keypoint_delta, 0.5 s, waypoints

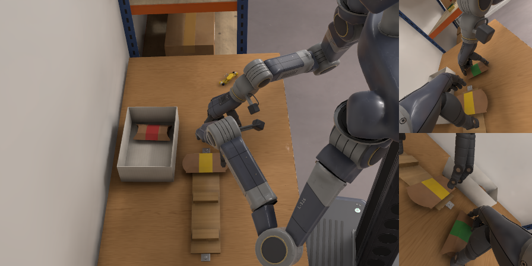R 5 1224 1056, 0 100 0, -100 0 -9, 72, tips 15 -12 123, 15 106 124, 6 44 74, -10 40 66, -22 39 59. L -7 1147 908, 0 100 -1, 28 -1 -96, 84, tips 15 3 124, 21 -96 126, 4 -96 125, -12 -97 122, -28 -97 106. Base. Camera 1993, -4 76 65, 100 5 0

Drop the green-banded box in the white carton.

R500500500478500498522500502t500515503i500485503m500500499r500500499l500500500 L500500500502500496499500504t500501500i500499500m500500500r500499500l500500500 B500500500
